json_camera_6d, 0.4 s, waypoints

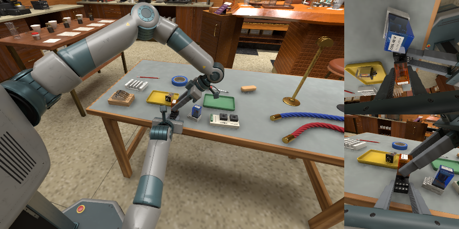R 8 13 833, 19 -24 95, 98 13 -16, 39. L 16 -43 830, -63 51 58, -19 63 -75, 34. Camera 563, -1 -77 -64
{"right": {"position": [0.008, 0.013, 0.833], "rotation": [0.081, -0.961, -0.263, 0.979, 0.126, -0.160], "gripper": 0.039}, "left": {"position": [0.016, -0.043, 0.830], "rotation": [0.750, 0.588, 0.302, -0.190, 0.630, -0.753], "gripper": 0.034}}

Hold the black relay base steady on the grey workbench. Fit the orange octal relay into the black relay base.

{"right": {"position": [0.008, 0.013, 0.833], "rotation": [0.082, -0.962, -0.262, 0.979, 0.127, -0.160], "gripper": 0.000}, "left": {"position": [0.016, -0.038, 0.835], "rotation": [0.752, 0.585, 0.304, -0.191, 0.635, -0.748], "gripper": 0.000}}
